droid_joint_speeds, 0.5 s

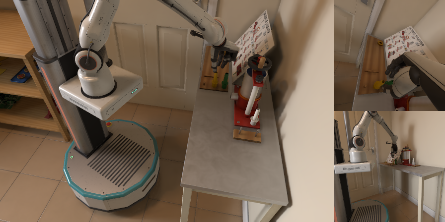R joints -37 22 105 38 42 -94, 469 451 882, 0 0 -100, 10 99 0, 34, tips 21 39 177, 34 94 178, 9 94 178, -14 57 94, -30 56 84. Torso joints 457. Base. Camera 827 -538 1594, -40 58 -71, 83 56 -1

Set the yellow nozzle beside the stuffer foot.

[0.00, 0.11, 0.03, 0.19, -0.11, -0.17, 0.75, 0.000, 0.000, 0.000, 0.000, 0.000, 0.000, 0.000, 0.000, 0.000, 0.000, 0.000, 0.000, 0.000, 0.000, 0.000, 0.000, 0.000, 0.000, 0.000]
